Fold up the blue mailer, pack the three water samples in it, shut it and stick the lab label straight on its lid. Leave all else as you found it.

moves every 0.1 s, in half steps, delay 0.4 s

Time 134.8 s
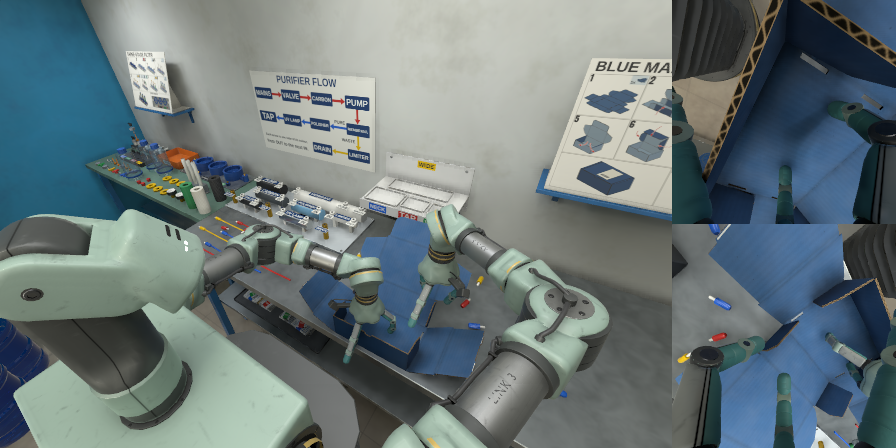C536 R550656382500600500402500520105t500467647i598556627m470517646e567591314 L506687380501600501457499590142t500562644i598443627m444470645e439619402

R498522501
R498542501
R500562500
R500564500
R500548500
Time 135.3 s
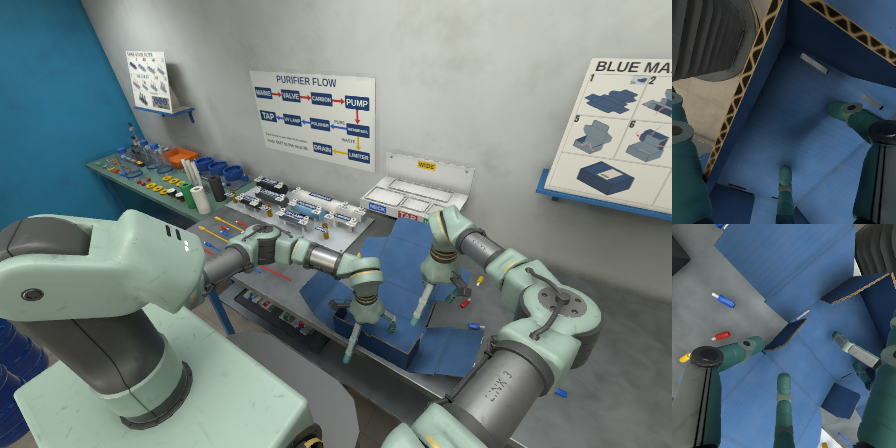C536 R551658383500600500402500520105t500467647i598556627m470517646e566591315 L506687380501600501457499590142t500562644i598443627m444470645e439619402

hold
hold
hold
hold
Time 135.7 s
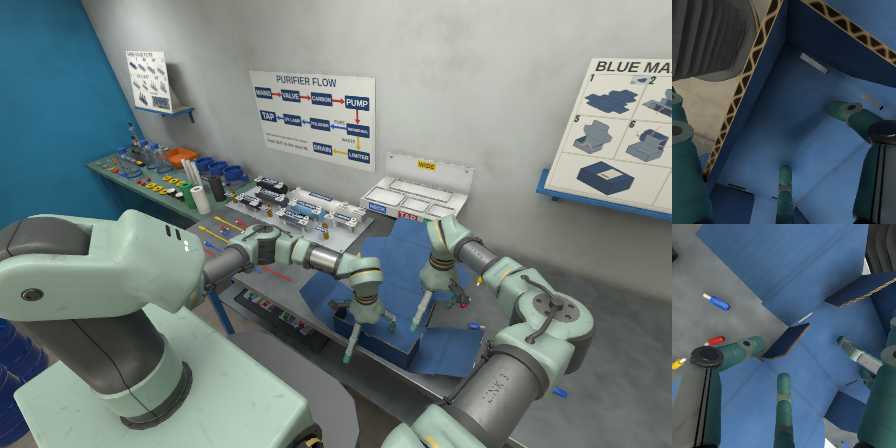C536 R551664383500600500402500520105t500467647i598556627m470517646e565596315 L506687380501600501457499590142t500562644i598443627m444470645e439619402

R499500498
Rt500509500m508495500
Rt500510502m507496502
Rt500515499m515492495
R498498501t500516497m515492494
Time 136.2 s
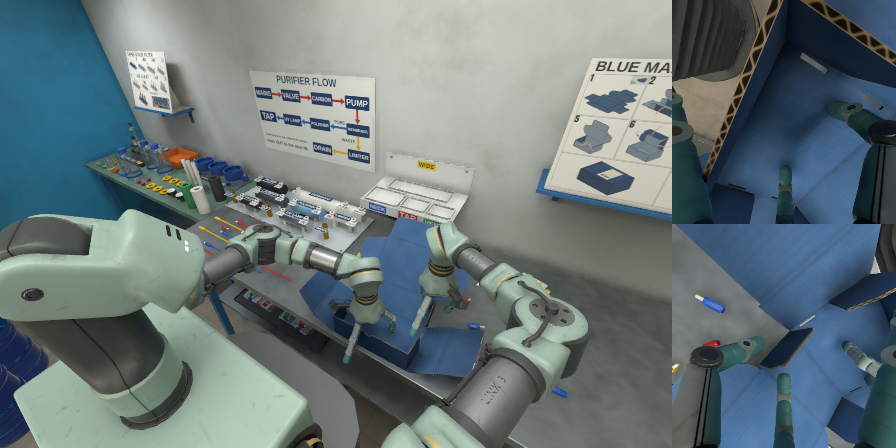C536 R551669383500600500402500520105t500467647i598556627m470517646e565598315 L506687380501600501457499590142t500562644i598443627m444470645e439619402

Rt500518495m514492494
Rt500517494m513492492
Rt500516494m513492491
Rt500516493m512492491
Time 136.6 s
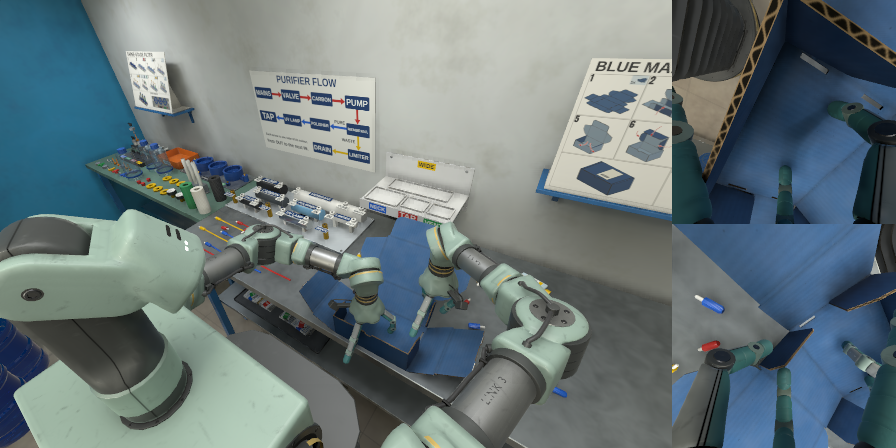C536 R551669383500600500402500520089t500479647i598556627m481511645e565599315 L506687380501600501457499590142t500562644i598443627m444470645e439619402

Rt500515493m511490491
hold
Rt500511494m510487490
hold
